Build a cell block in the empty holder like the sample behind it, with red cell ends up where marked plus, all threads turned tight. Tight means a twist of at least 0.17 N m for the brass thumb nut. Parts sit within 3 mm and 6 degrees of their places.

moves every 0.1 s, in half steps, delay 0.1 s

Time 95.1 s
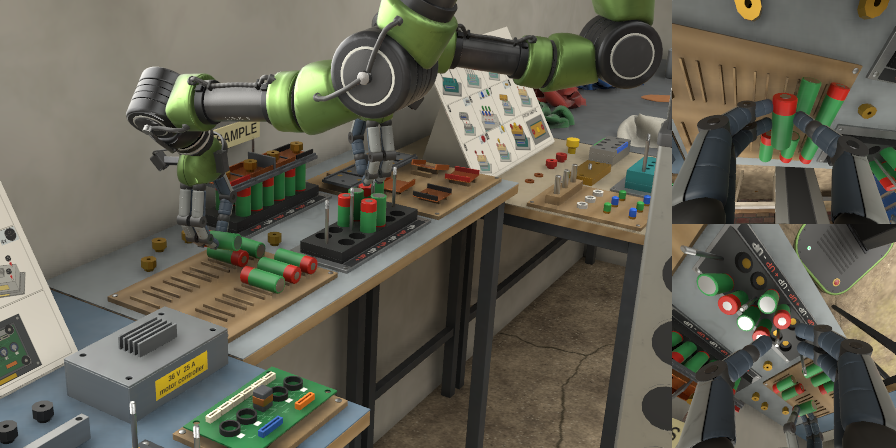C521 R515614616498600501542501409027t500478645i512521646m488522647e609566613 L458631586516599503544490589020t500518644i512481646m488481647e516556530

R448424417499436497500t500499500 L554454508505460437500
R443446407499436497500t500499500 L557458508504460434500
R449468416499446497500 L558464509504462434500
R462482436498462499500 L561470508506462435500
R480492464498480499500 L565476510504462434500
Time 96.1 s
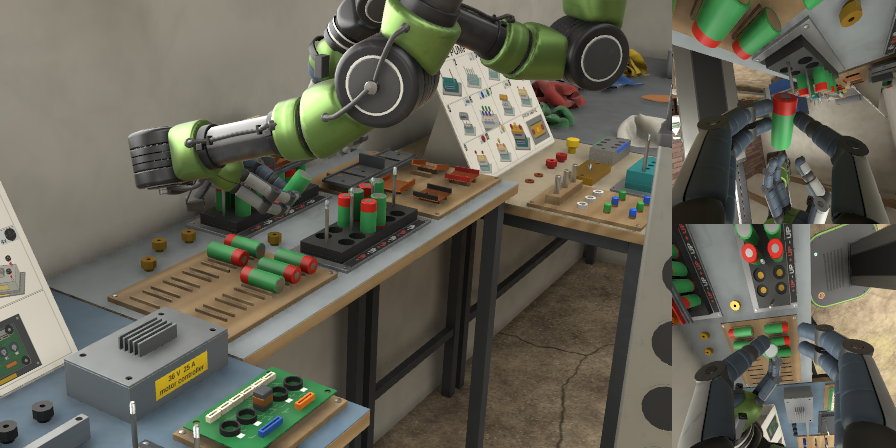C521 R502598596500600500581500442030t500476645i512523647m488523647e595566611 L485617591580547537470477593020t500518644i512481646m488481647e518558525

L566494511504468434500
R503500499 L563494509504472438500
R503508499 L551496506503478450500
R504516500 L536496504501484465500
R504524500 L521498501500490481500
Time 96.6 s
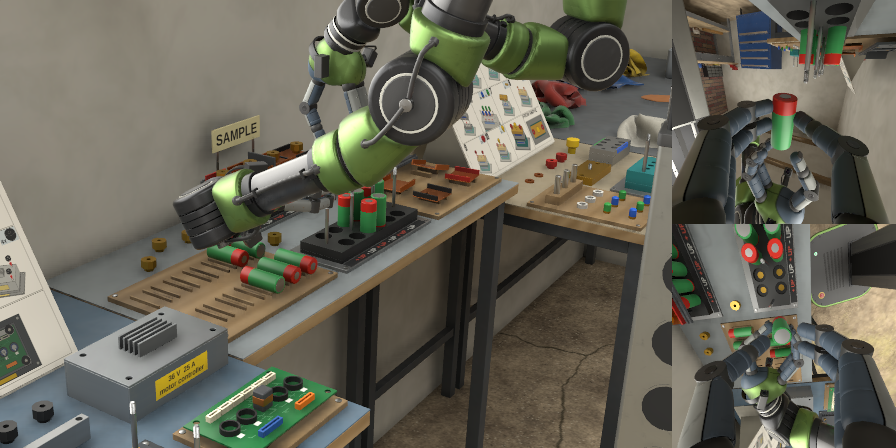C521 R502598596500600500581500442030t500476645i512523647m488523647e595566611 L498615594583508556444495583020t500518644i512481646m488481647e527562521

R502526501 L511498502501496491500
R502524501
R500518500
R503512499
hold
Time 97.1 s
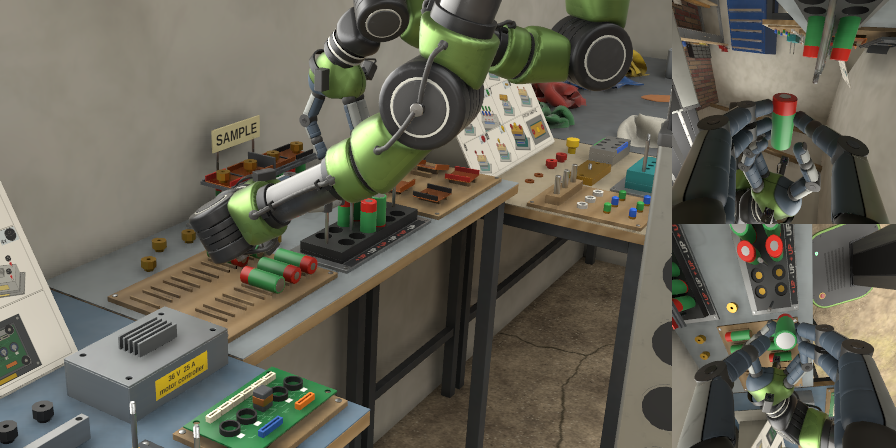C521 R502603596500600500581500442030t500476645i512523647m488523647e597566611 L500615595581500559441500581020t500518644i512481646m488481647e530563521

hold
hold
hold
Rt500505500i500495500m500494500
hold
Rt500505500i500494500
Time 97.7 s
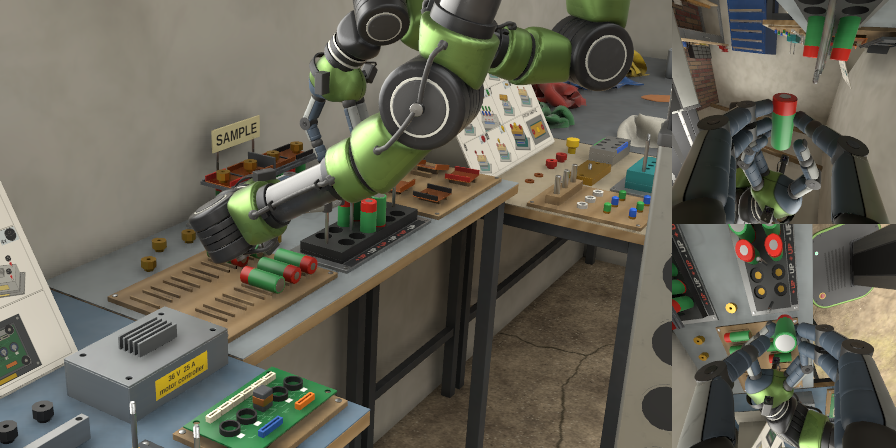C521 R502604596500600500581500442029t500477645i512522647m488522647e597566611 L500615594581500559441500581020t500518644i512481646m488481647e529563521

Rt500505500i500494500m500494500
Rt500501500i500494500m500494500
Rt500503499i500497499m500497499
Rt500508496i500495497m500495497
Rt500514494i500492496m500492496
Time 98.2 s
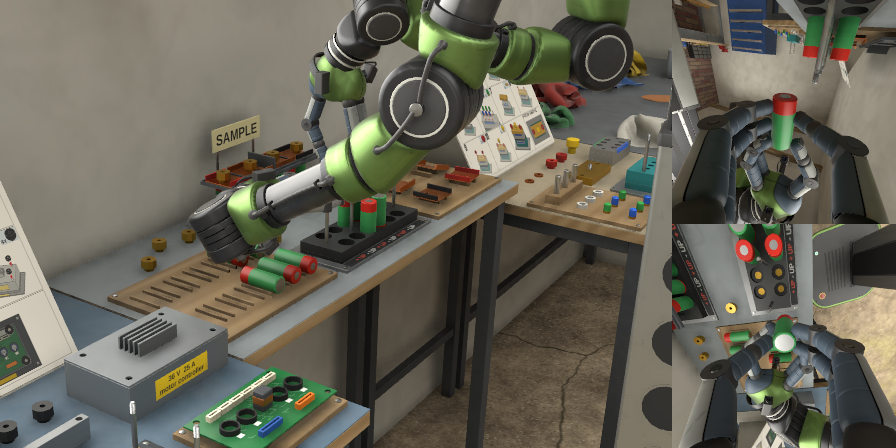C521 R502604596500600500581500442019t500480646i512517647m488516648e597566611 L500615595581500559441500581020t500518644i512481646m488481647e529563521

Ri500491496m500491496
Ri500490497m500490497
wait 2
Lt500495499i500505499m500506499
Lt500499500i500500501m500501500
Lt500501500i500498500m500499500
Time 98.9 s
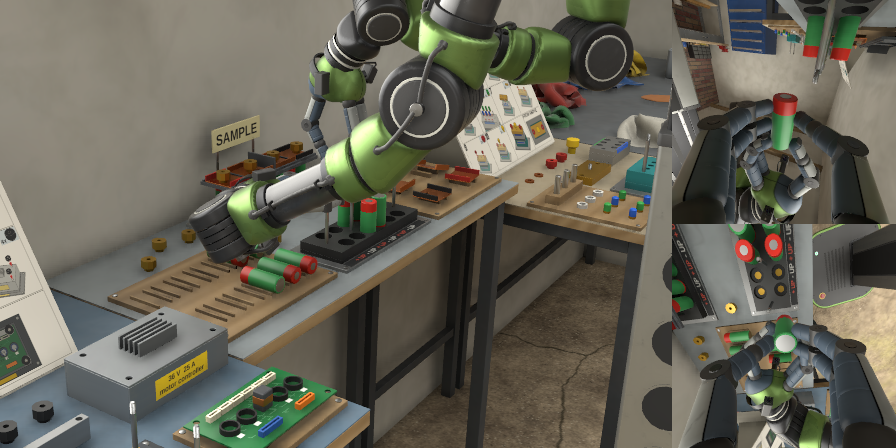C521 R502604596500600500581500442017t500482645i512517647m488516647e597566611 L500615594581500559441500581021t500519645i512481646m488481647e530563521

Lt500502500i500497500m500497500
Lt500504499i500496499m500496499
hold
Lt500503500i500498500
Lm500498500
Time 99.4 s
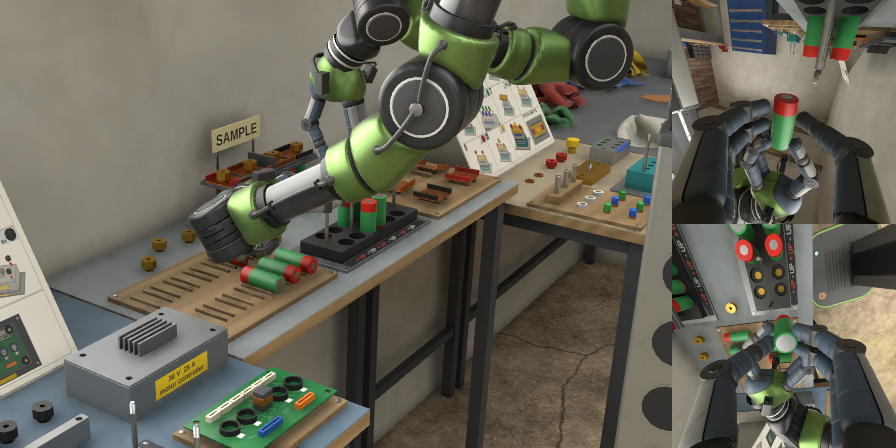C521 R502604596500600500581500442017t500483644i512517647m488516647e597566611 L500615594581500559441500581030t500523644i512476646m488476646e529563521

L496498495t500502501i500499500
L487498487t500502501
R504498505500498500500 L472500480500502504500i500499500
R510496514 L459500474499506513500
R518492531 L451502476497512527500
R530490550501496503500 L450502485497518543500
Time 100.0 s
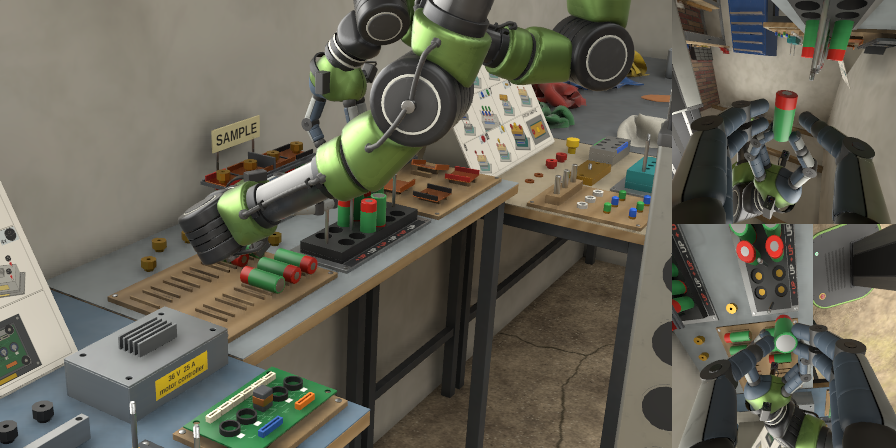C521 R502604597500600500582500442017t500483644i512517647m488516647e598566612 L496615592581502558442499581033t500525645i512475646m488475646e526562521

R540492563 L457504494496526554500
R544500568502496501500 L460506500496530562500
R538512560500496500500 L460506503497532564500i500501500m500501500
R528526542t500511497i500489496m500490496 L460508503497534564500
R517540522501498498500 L460508503497534564500
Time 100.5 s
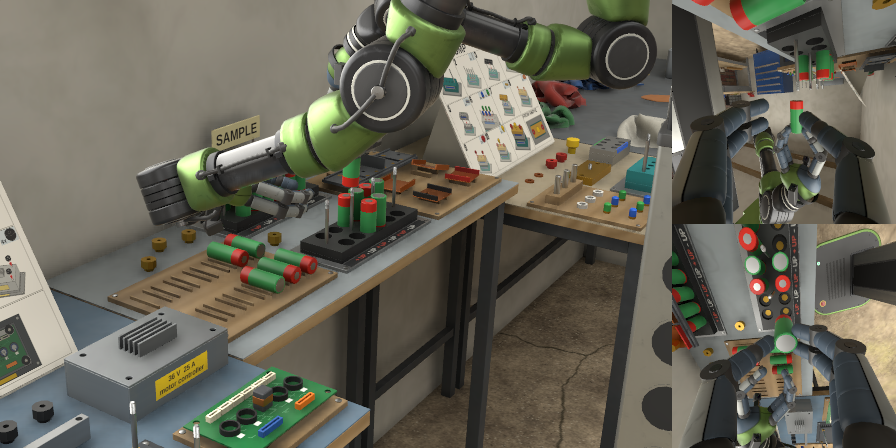C521 R509603609499600500583501444017t500483644i512517647m488516647e608566614 L487617590583534544460482590033t500525646i512475646m488475646e518558524

R508552510 L460512503497536564500
R503560502 L459512505496538566500t500499500
R503564499 L461516506496538566500
R503558499 L464518505496538566500
R503544499 L466520505497538564500
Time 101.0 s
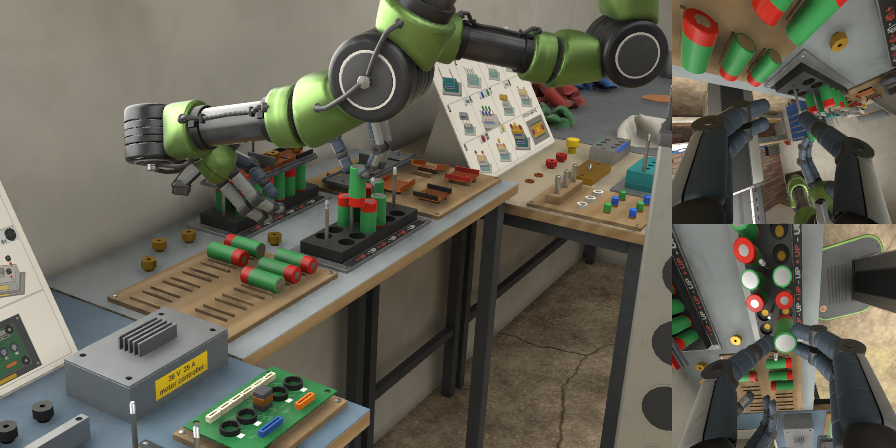C521 R511614612500600501584500445017t500482645i512516647m488516646e611565614 L477621590566571522496474596032t500525645i512476646m488476646e516557528

R503528499 L466520505497540564500t500498499m500501500
L468522506498540563500t500499500
L466524505498540563500
L467524503496540562500t500501500
L473528502495538556500t500501500
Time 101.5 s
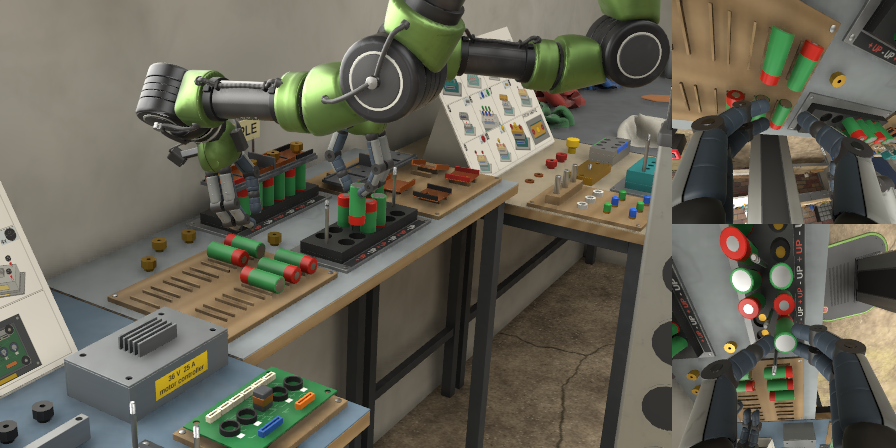C521 R511621612500600501584500445017t500482645i512516647m488516646e612565614 L469626591531595506534483592030t500524645i512476646m488477646e519558530

L478532501496530547500
L486534500496522533500
L491532499498512518500
L498524499
hold
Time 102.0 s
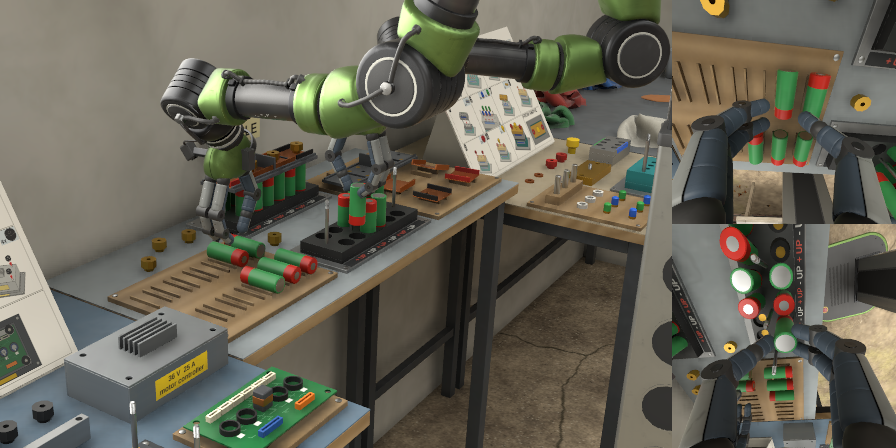C521 R511621612500600501584500445017t500482645i512516647m488516646e612565614 L464633591501600500556500583031t500524645i512476646m488477646e524559530

hold
hold
hold
R502502497
R502506497
R502512497
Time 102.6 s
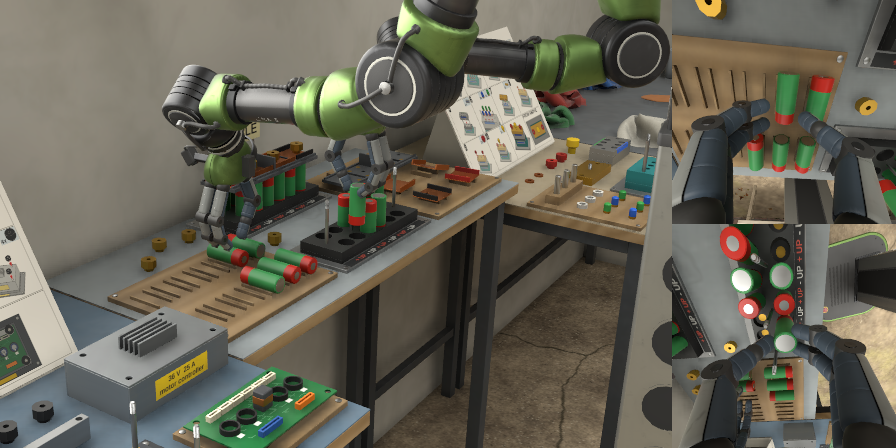C521 R511621612500600501584500445017t500482645i512516647m488516646e612565614 L463635591500600500556500583031t500524645i512476646m488477646e524559530

R504514498
R504516498
R504514498
hold
R501504498
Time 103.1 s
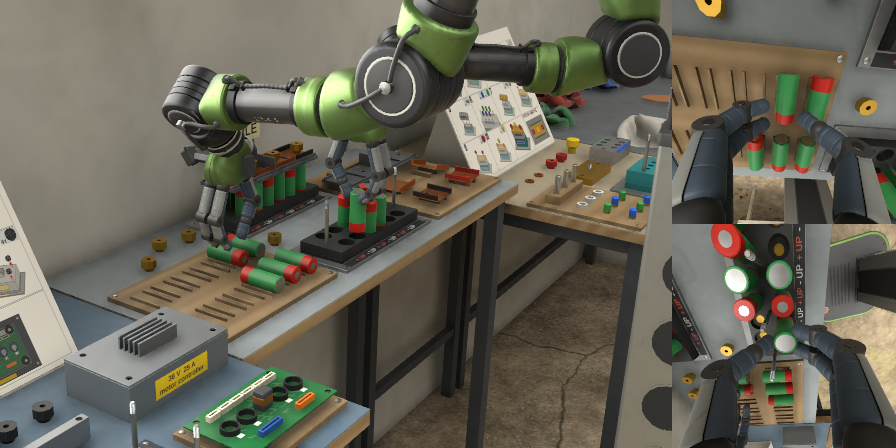C521 R511624611500600501584500445017t500482645i512516647m488516646e612565614 L463635591500600500556500583031t500524645i512476646m488477646e524559530

hold
hold
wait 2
R502500501 L500502500
R502502501 L499504502
R502506501 L499508502
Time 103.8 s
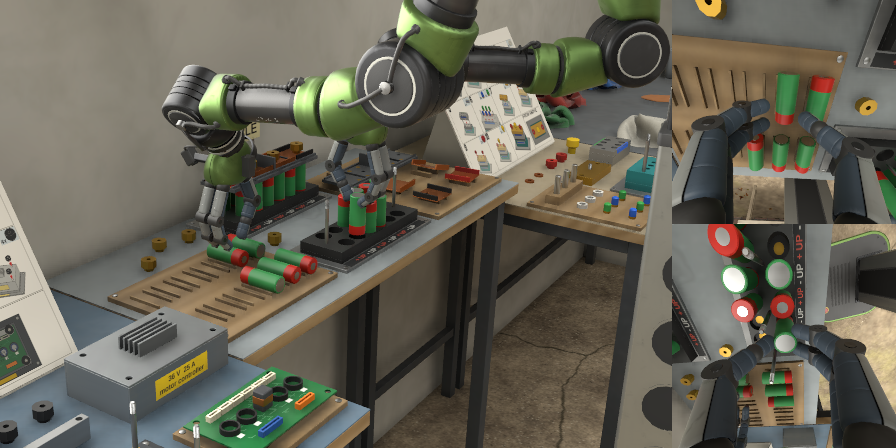C521 R511625611500600501584500445017t500482645i512516647m488516646e612565614 L463635591500600500556500583031t500524645i512476646m488477646e524559530

R503508499 L502510501
R503510499 L503512499
R503510499 L503512499
R501512498 L501512498
R501510498 L501514498
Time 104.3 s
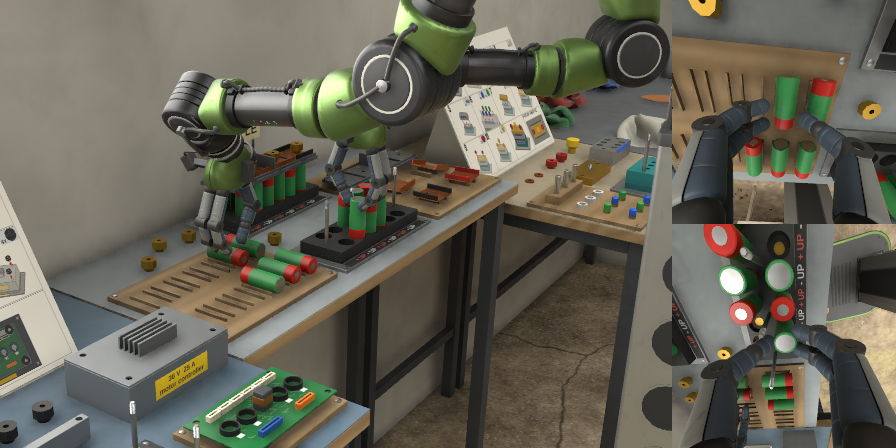C521 R511627612500600501584500445017t500482645i512516647m488516646e612565614 L463637592500600500556500583031t500524645i512476646m488477646e523559531

R501510498 L501512498501500503500
R501510498 L501512498
L503512499
L503512499
hold
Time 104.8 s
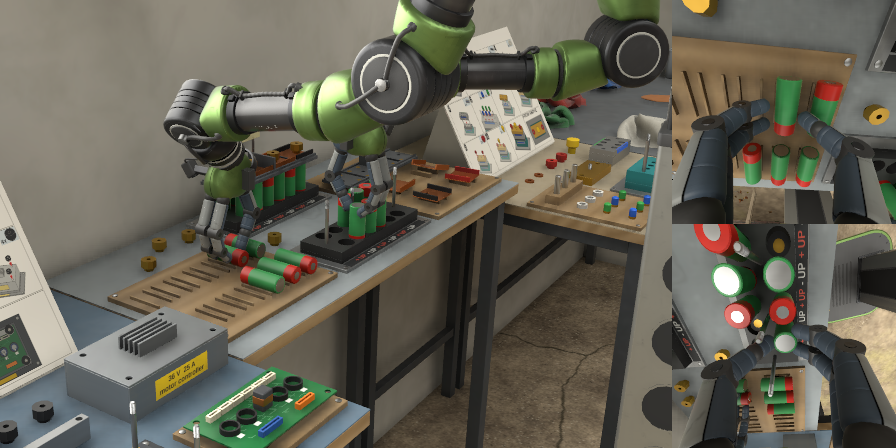C521 R511629612500600501584500445017t500482645i512516647m488516646e611565614 L463640591499600500556500583030t500524645i512476646m488477646e523559531

hold
Lt500502501
Rt500509497i500492497m500493497 L502502501t500498501i500503500m500503500
Rt500503499i500497499m500498499 Lt500497501i500504501m500504501
Rt500499500i500501500m500501500 Lt500496501
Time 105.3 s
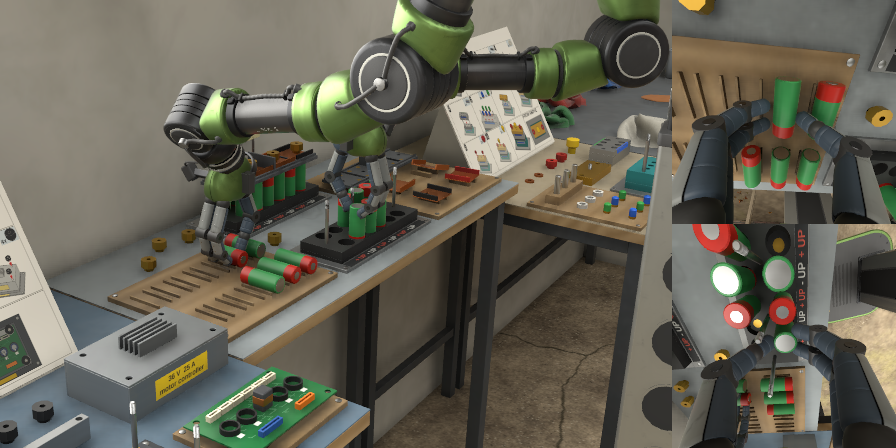C521 R511629611500600501584500445017t500482645i512517647m488516646e611565614 L463641591499600500556500583026t500521645i512477646m488478646e522559531

Rt500498500i500502500m500502500 Lt500502500i500504500m500505500
Rt500497500i500503500m500503500 Li500506500m500501500
Rt500497500i500503500m500503500 Lt500496499i500503499m500504499
Lt500490497i500505498m500506498
Rt500499500m500502500 L503500499t500485495i500508497m500510496
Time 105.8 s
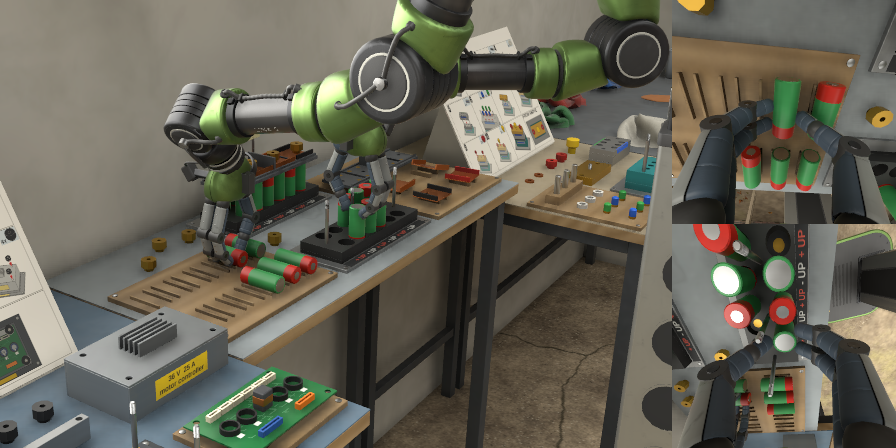C521 R511629611500600501584500445025t500478645i512520647m488520647e611565614 L463641591499600500556500583023t500520645i512481647m488481647e522558531

Li500509497m500510496
hold
hold
R503492499 L501490498
R503480499t500499500i500501500m500501500 L501476498
R501452498500504500500 L504458500508502505500
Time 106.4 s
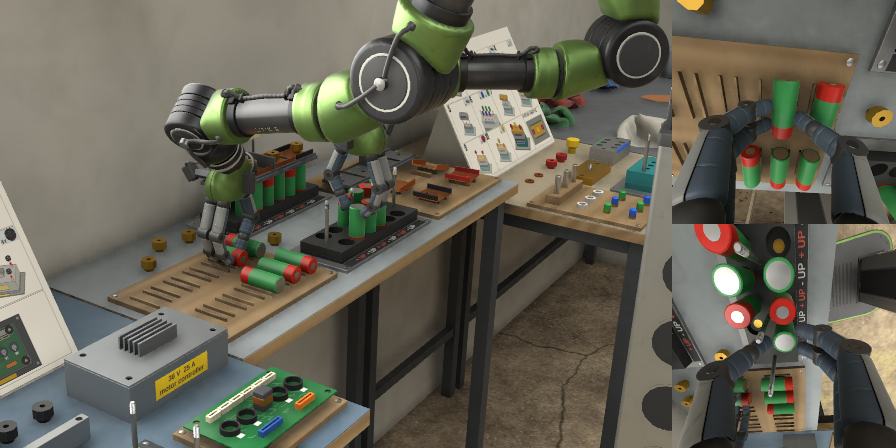C521 R511628612500600501584500445026t500478645i512521647m488521647e611565614 L463641591499600500556500583021t500518645i512481647m488481647e522559531

R499428497500510500500m500501500 L511444502519504512500
R496404491500524500500i500501500 L523444501532508520500
R494392484500538500500t500499500i500501500m500501500 L532446499543512530500
R486394474500554500500 L542452498550514537500
R479404463500562500500m500501500 L547454497554514541500
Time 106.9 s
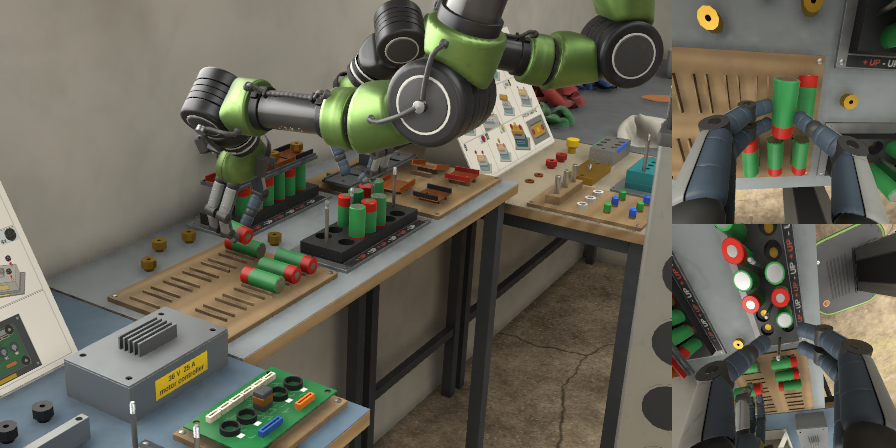C521 R510612610500600500574501433029t500476645i512522647m488522647e609565614 L466631592487597519561492579021t500518645i512481647m488481647e533563524

R468424446500568500500 L553456495556514543500
R462444436500568500500 L557458496557512545500
R466466438498556499500 L562460496555512547500
R474480451498540499500 L566466497553510550500
R486490470498522499500 L572472498552508552500
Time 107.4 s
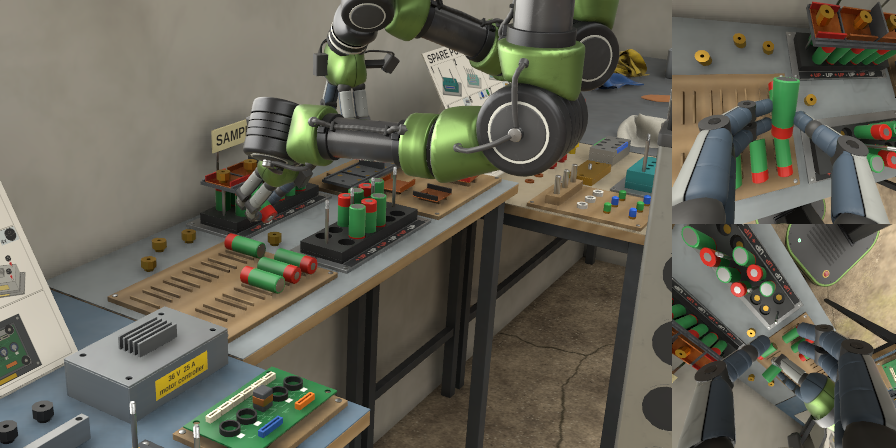C521 R504599599499600500538500407030t500476645i512523647m488523647e591566610 L477622593463574557572484568021t500518645i512481647m488481647e556566509

L579480503551506554500
L583486503548504554500
L586490502547504556500
L584490501546502555500
L580488501542500553500
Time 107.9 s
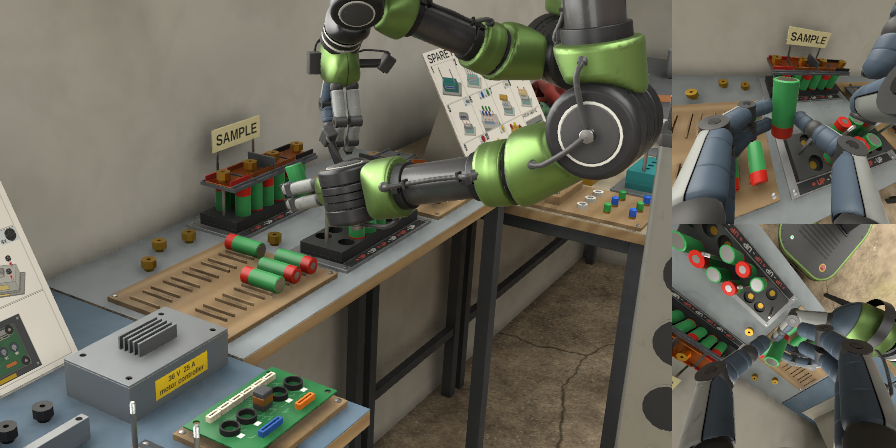C521 R502598596500600500531500405030t500476645i512523647m488523647e586565608 L493617594445531578580490560021t500518645i512481647m488481647e573563498

R502508501 L565488498532498544500
R502516501 L548490499522498533500
R503524499 L527494498t500488496i500510496
R503528499 L514496500506500509500
R503524499
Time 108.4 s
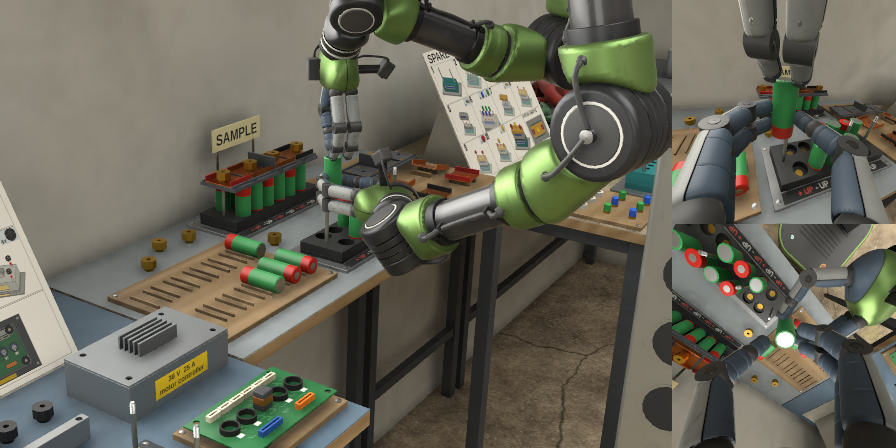C521 R502601597500600500531500405030t500476645i512523647m488523647e587565608 L503615594440501580580500560021t500518645i512481646m488481646e574562492

R502518501
R502510501
hold
hold
hold
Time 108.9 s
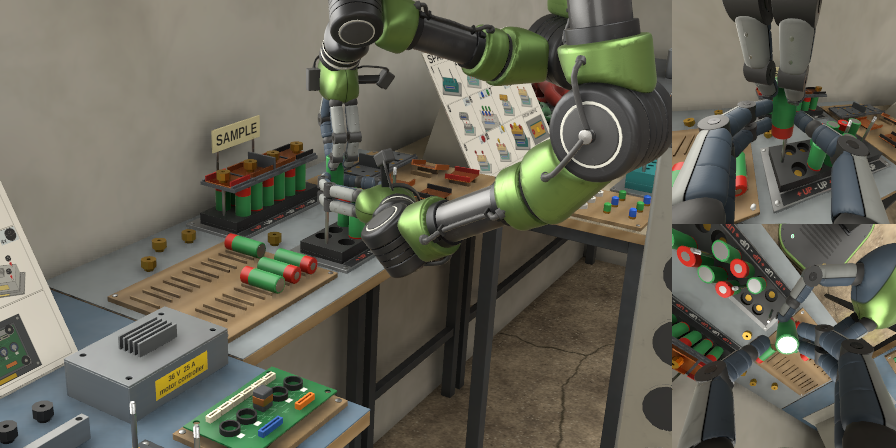C521 R502604597500600500532500405030t500476645i512523647m488523647e588565608 L504614594441501580580500559021t500518645i512481646m488481646e574562492

hold
hold
L502498501
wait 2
Rt500505500i500494500m500495500
hold
Rt500505500i500494500m500495500
Rt500505500i500494500m500498500
Rt500505500i500494500m500500499
Rt500501499i500498499m500498499
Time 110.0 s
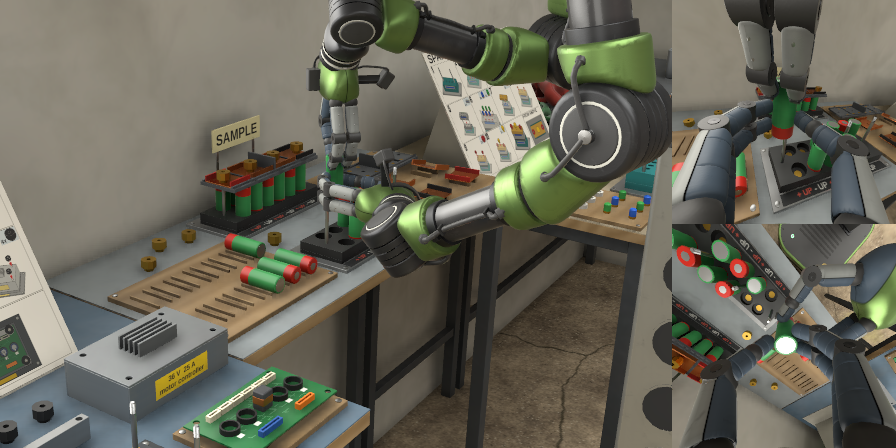C521 R502604597500600500532500405020t500481646i512516647m488520647e588565608 L504614594441501580580500559021t500518645i512481646m488481646e574562492

Rt500505498i500495498m500494498
Rt500509496i500492496m500490497
Rm500491498
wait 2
Rt500509497
Lt500494498i500505499m500505499
Rm500491497 Lt500501500i500501500m500501500
Lt500502500i500499500m500498500
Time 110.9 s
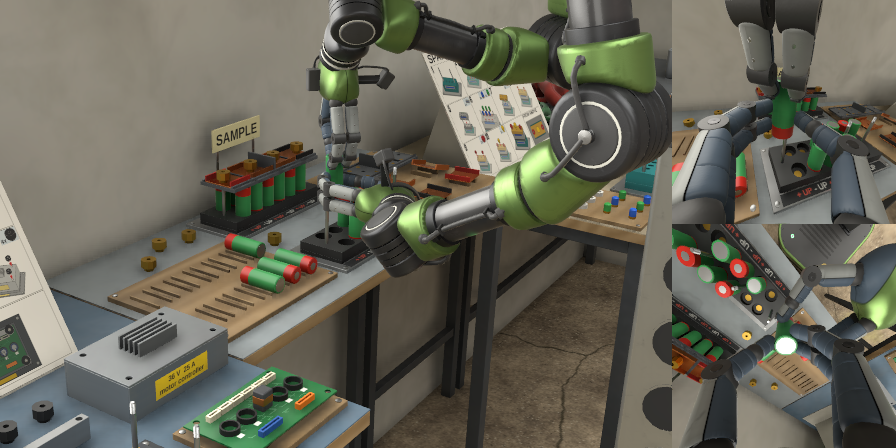C521 R502604597500600499532500405017t500483645i512515646m488518647e588565608 L504614594441501580580499559021t500519645i512481646m488481646e573562492

Rt500510496 Lt500503500i500497500m500497500
Ri500492497 Lt500503500i500496500m500496500
Lt500503500i500496500m500496500
Rm500490497 Lt500503500i500498500
Rt500510496 Lt500503500i500499500
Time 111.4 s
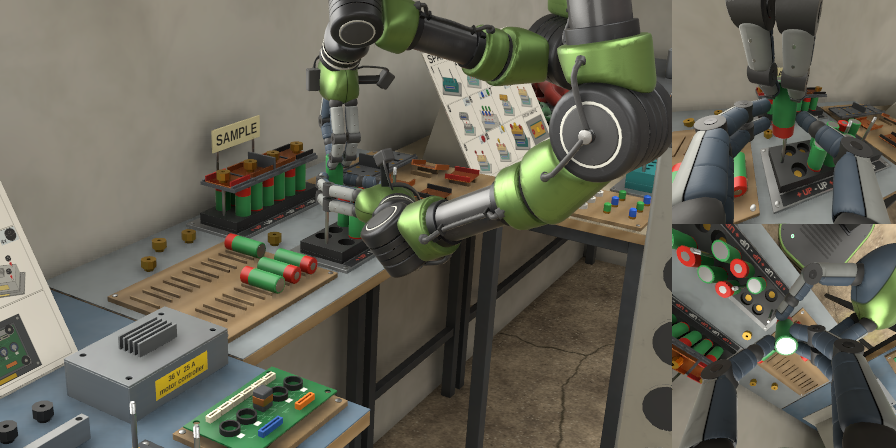C521 R502604597500600500532500405017t500483645i512515646m488518647e588565608 L504614594441500580580499559029t500523645i512477647m488477647e574562492

Li500499500
Rt500511496
Ri500491497m500489496 L505500496
L513500487
R502498504500502500500 L517500477498500496500
R502496511502504501500 L518502469494502491500
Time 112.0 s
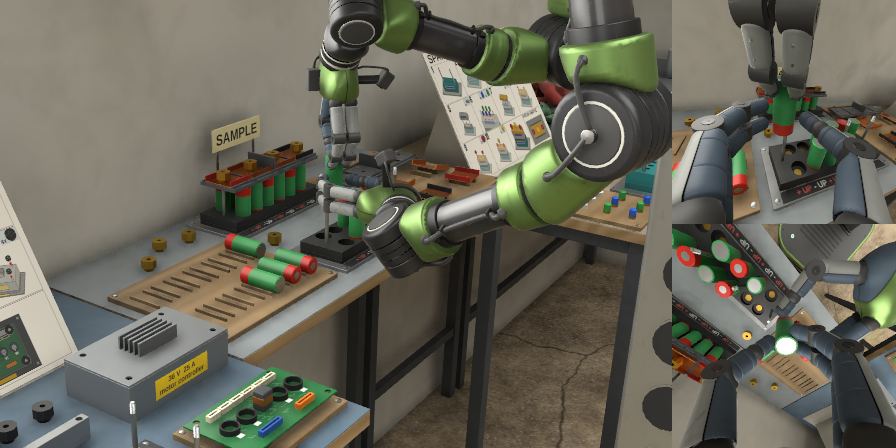C521 R502604597500600500532500405017t500483645i512515646m488518647e588565608 L504614593441501580580499559034t500526645i512475647m488476647e574562492

R502494530502508501500 L500506474485502479500
R503490554502512501500 L475510491475504465500
R503492578502518501500 L450512508463504453500
R503494589501522503500 L433512519457502449500
R503504585501520503500 L427512522453500447500
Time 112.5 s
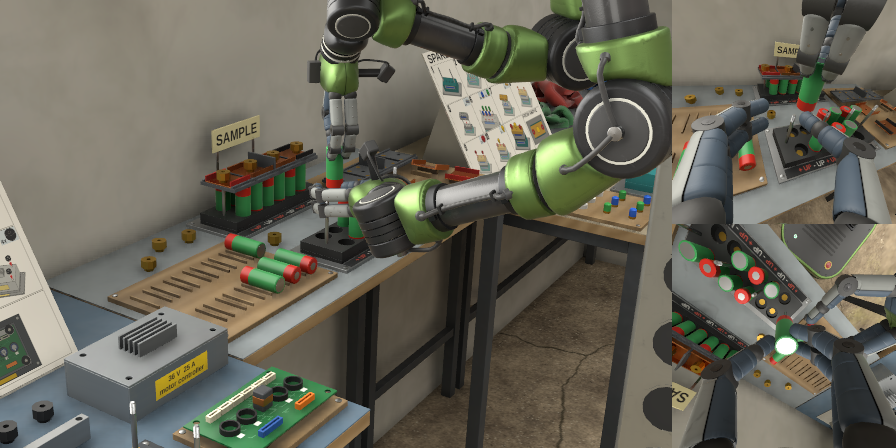C521 R502603606499600500524501403017t500483645i512515646m488518647e588566609 L501617590446525580581492558034t500526645i512475647m488476647e579561493

R504518569502516501500 L427512522452496446500
R504532545500510500500 L429514522450494447500
R504542524500506500500 L433516519449492449500
R504548509 L437520521448492451500
R503554502 L439522521447490452500
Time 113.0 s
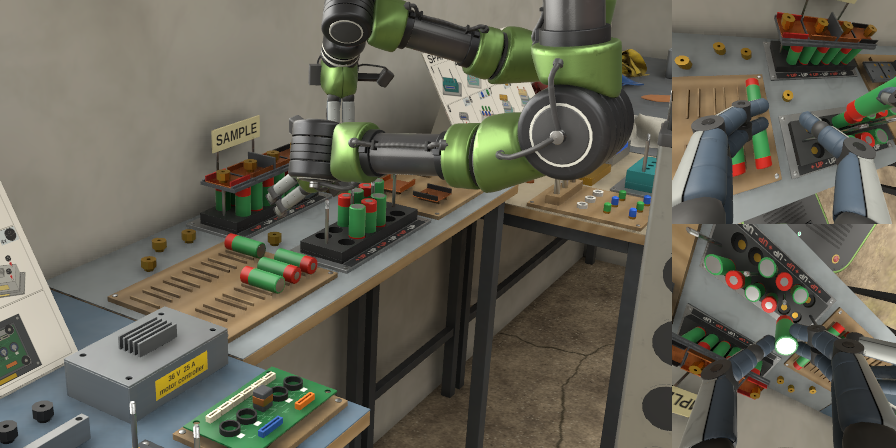C521 R502607618499600500515500401017t500483645i512515646m488518647e590566611 L487621595460565565576484563034t500526645i512475647m488475647e567565502

R502550501 L440524524443488455500
R502538501 L442524525442486456500
R502524501 L447524523443484459500
L451526521442482461500
L462528516447484464500
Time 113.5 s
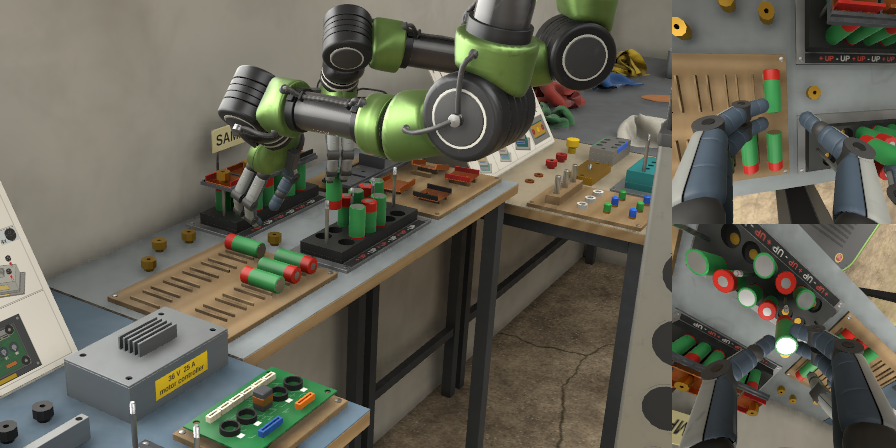C521 R502617618499600500514500401017t500483645i512515646m488518647e591566611 L474628599484595526564489576034t500526645i512475647m488475647e543565518

L472532511456486472500
L483532504470490481500
L494530501
L500520500
hold
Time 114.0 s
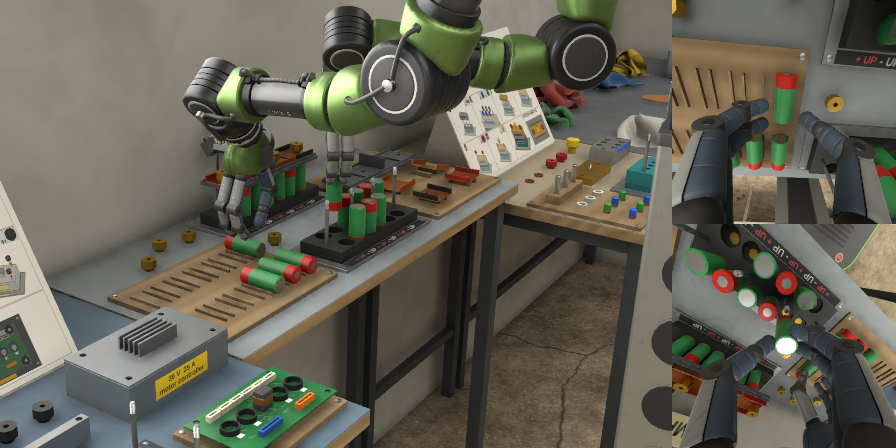C521 R502617618499600500514500401017t500483645i512515646m488518647e592566611 L469634600500600501556500583034t500526645i512475647m488475647e526559533

L501504498
hold
hold
hold
R503504499
R504510498497500501500
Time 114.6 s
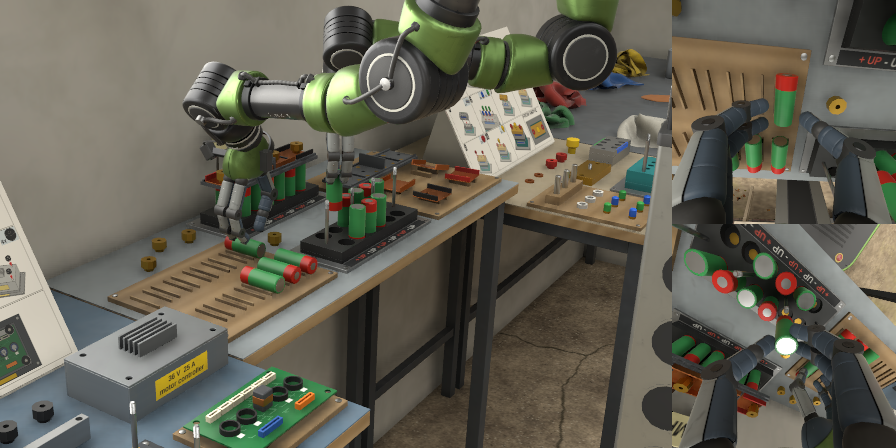C521 R503617618499600500514500401017t500483645i512515646m488518647e592566611 L469636600500600500556500583034t500526645i512475647m488475647e525559533

R506524499496500502500
R504534500496500502500
R504536500 L503498499
R503530499
R501518498
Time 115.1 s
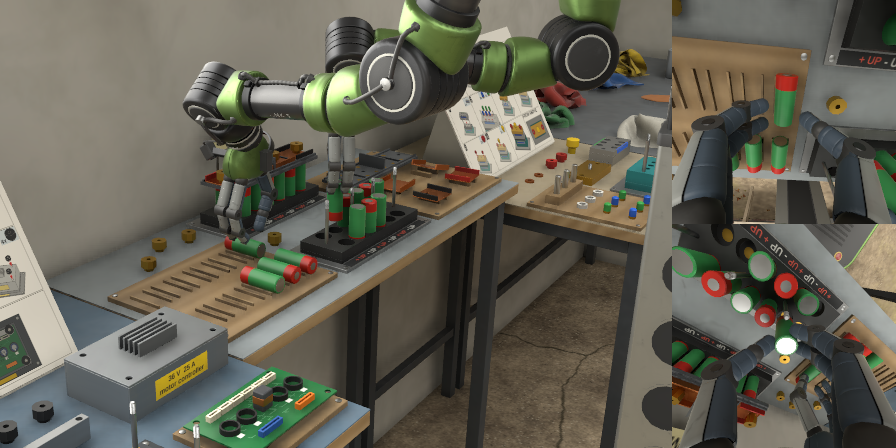C521 R503622618498600498514499401017t500483645i512515646m488518647e593566611 L469636600500600501556500583034t500526645i512475647m488475647e525559533

hold
hold
R503498499
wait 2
L501500498
R503502499 L501504498497500501500
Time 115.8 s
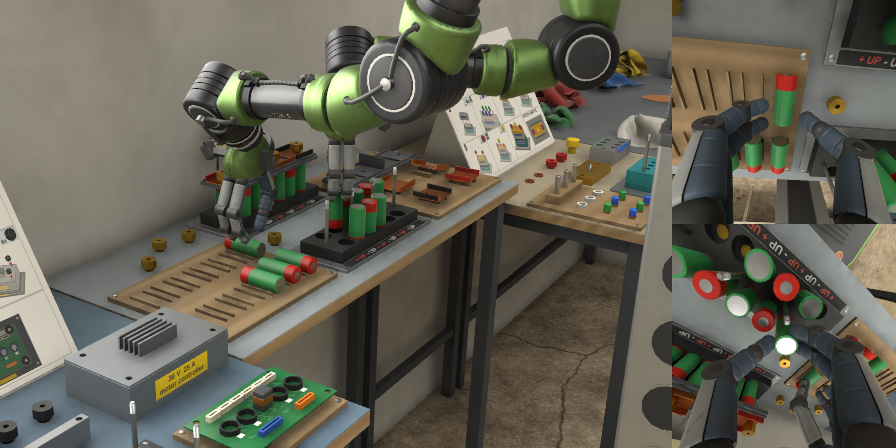C521 R503625618498600498514499401017t500483645i512515646m488518647e593566611 L469635600500600501556500583034t500526645i512475647m488475647e525559533

R501504498 L501506498
R501508498 L500510500
R501508498 L500510500500498500500
R503510499 L500512500
R503510499 L503512499
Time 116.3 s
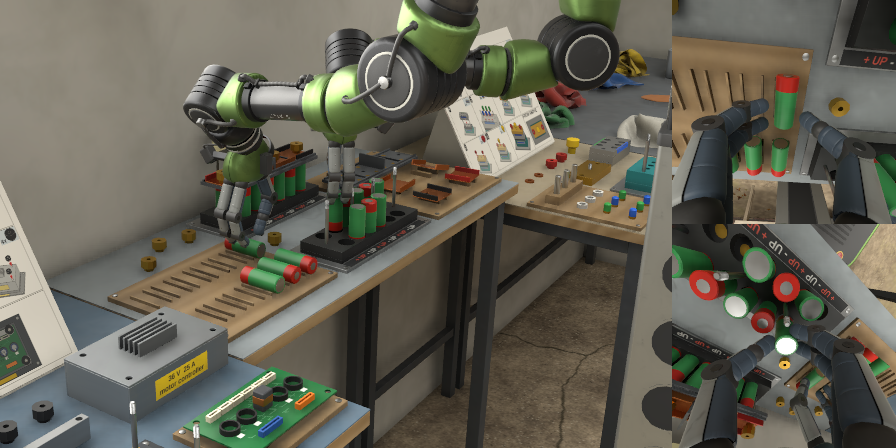C521 R503626618498600498514499401017t500483645i512515646m488518647e593566611 L469637600500600499556501583034t500526645i512475647m488475647e525559534

R503512499 L503512499
R501510498 L503512499
R501510498 L501512498
R501508498 L501512498
L501512498
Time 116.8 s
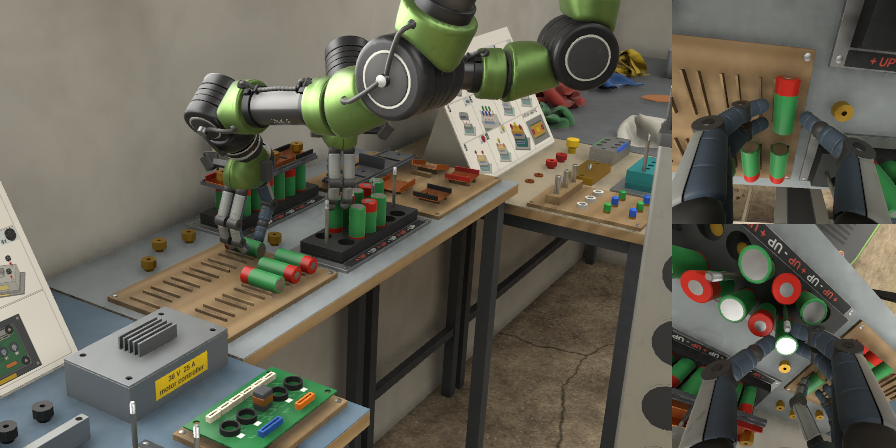C521 R503629618498600498514499401017t500483645i512515646m488518647e593566611 L469640600500600499555501583034t500526645i512475647m488475647e524558534

R503502499 L503510499
hold
hold
hold
Rt500505498i500495498m500494498 Lt500496500i500505500m500505500
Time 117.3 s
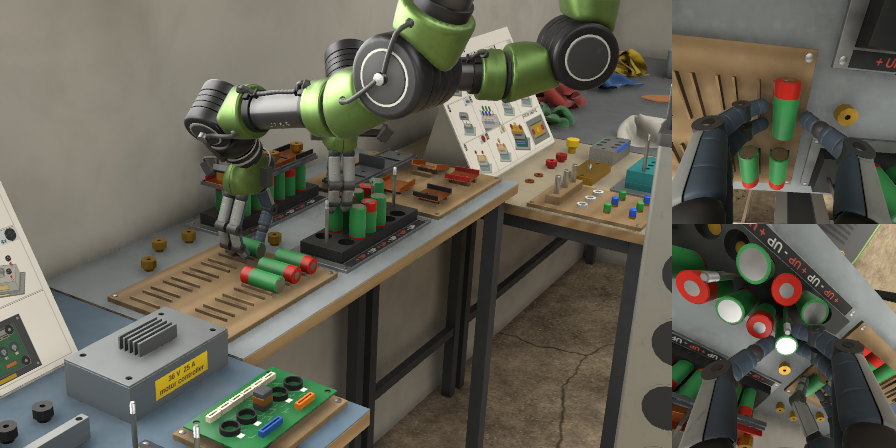C521 R503630618498600498514499401017t500483645i512515646m488518647e593566611 L469642600500600499556501583034t500526645i512475647m488475647e523558535

Rt500501500i500499500m500499500 L501500498
Rt500499500i500502500m500502500 Lt500496500i500505500m500505500
Rt500498500i500503500m500503500 Lt500496500i500505500m500505500
Rt500497500i500503500m500503500 Lt500496500i500505500m500505500
Lt500501500i500505500m500502500
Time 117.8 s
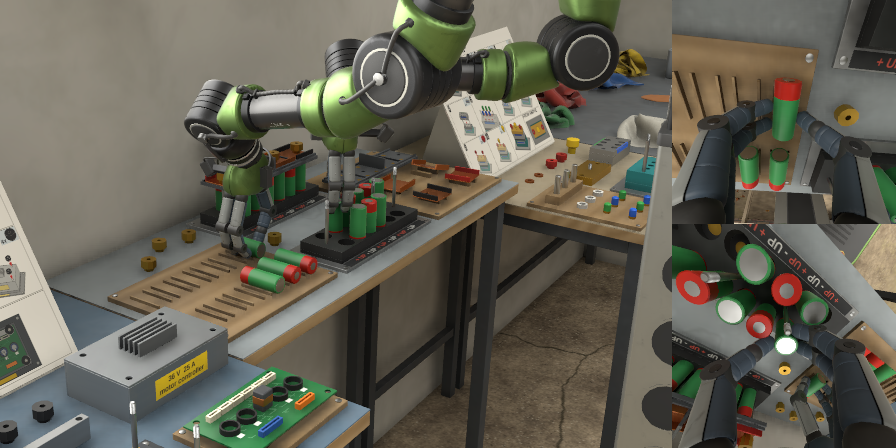C521 R503630618498600498514499401021t500481645i512517647m488520647e593566611 L469642600500600499556501583025t500522645i512480647m488481647e523558535

Rm500501500 Lt500497499i500502499m500503499
Lt500492497i500506497m500506497
Lt500487495i500509496m500510496
Rm500499500
Lt500488496
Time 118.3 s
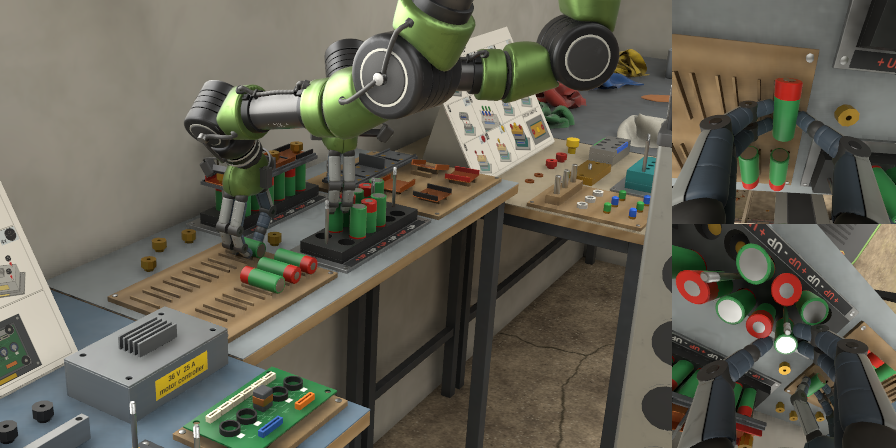C521 R503630618498600498514499401024t500479645i512518647m488522647e593566611 L469642600500600499556501583021t500520645i512482646m488482646e523558535

Li500509497
hold
hold
hold
hold
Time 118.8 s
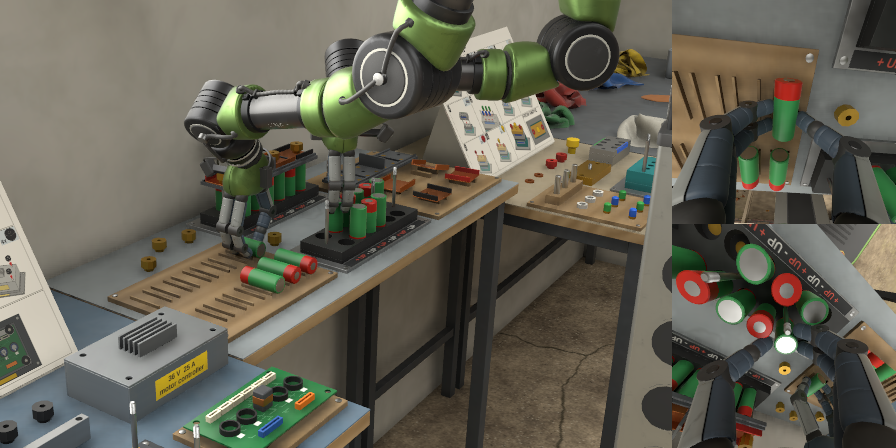C521 R503630618498600498514499401024t500479645i512518647m488521647e593566611 L469642600500600499556501583021t500520644i512482646m488482646e523558535

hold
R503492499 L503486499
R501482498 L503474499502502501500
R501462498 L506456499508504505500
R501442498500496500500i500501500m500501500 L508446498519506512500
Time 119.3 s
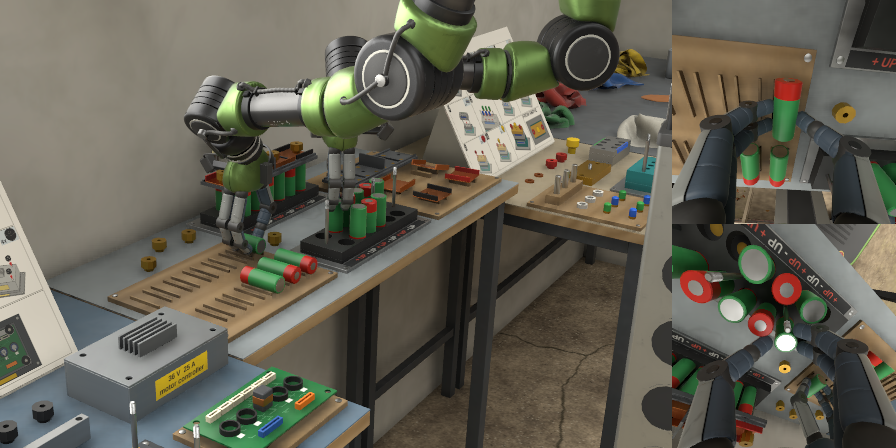C521 R503628618498600498514499401024t500479645i512518647m488521647e593566611 L469640600500600500556500583021t500520644i512482646m488482646e524558534

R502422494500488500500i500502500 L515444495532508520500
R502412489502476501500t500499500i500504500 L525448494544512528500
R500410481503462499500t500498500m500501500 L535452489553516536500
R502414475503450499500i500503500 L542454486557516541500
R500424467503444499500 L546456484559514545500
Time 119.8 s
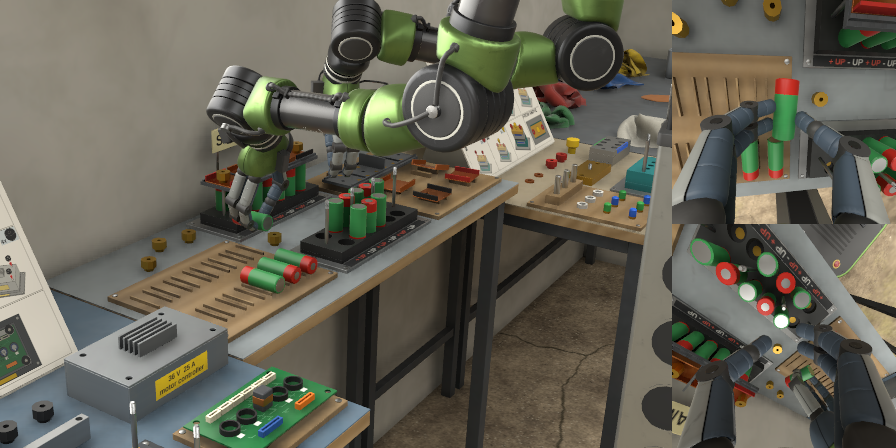C521 R503612616498600499529499404027t500477645i512522647m488522647e594566611 L473629600483595527563489577019t500519644i512484646m488483646e537564523

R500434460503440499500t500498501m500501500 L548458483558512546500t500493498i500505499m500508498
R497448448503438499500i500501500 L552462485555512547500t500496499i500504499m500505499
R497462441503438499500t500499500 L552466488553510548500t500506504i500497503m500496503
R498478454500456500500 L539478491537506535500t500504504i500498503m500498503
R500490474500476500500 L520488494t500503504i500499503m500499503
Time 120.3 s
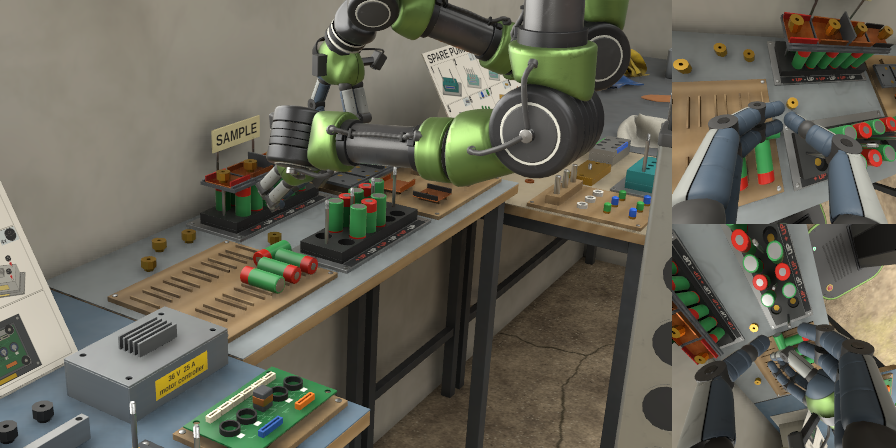C521 R502600608499600500564501423031t500475646i512523647m488523647e596566611 L481621598462570561574483565000t500509642i512492644m488492644e560566507

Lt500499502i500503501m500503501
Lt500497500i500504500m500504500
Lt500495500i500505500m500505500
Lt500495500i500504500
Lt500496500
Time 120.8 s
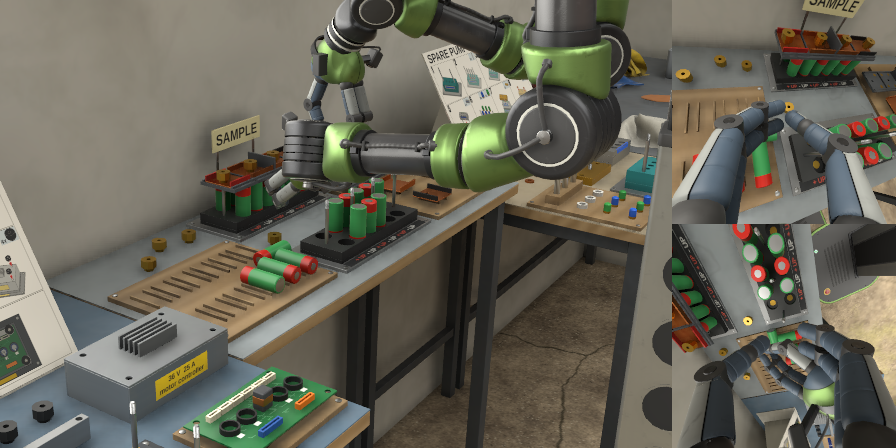C521 R502599605499600500572501430031t500476645i512523647m488523647e596566611 L483620598457561567576484563000t500509645i512494647m488494647e564565504

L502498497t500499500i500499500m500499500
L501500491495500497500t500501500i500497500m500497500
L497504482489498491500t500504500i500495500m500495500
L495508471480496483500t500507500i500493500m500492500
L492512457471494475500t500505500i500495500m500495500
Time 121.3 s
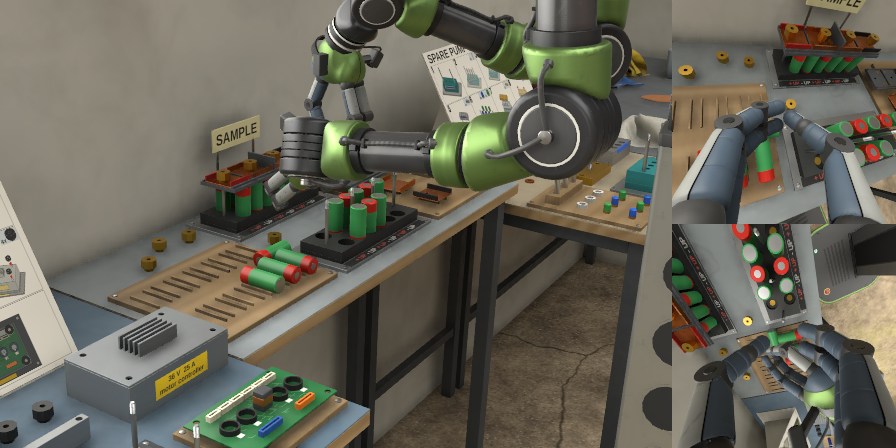C521 R502599605499600500571501430031t500476645i512523647m488523647e596566611 L483620596459565564575484564000t500509645i512492647m488492647e564565504

L489512446465492469500t500507500i500493500m500493500
L486514439460490465500
L487516438456490465500t500507500i500493500m500494500
L486518439454490464500m500495500
L488520440453488466500t500506500i500494500m500494500
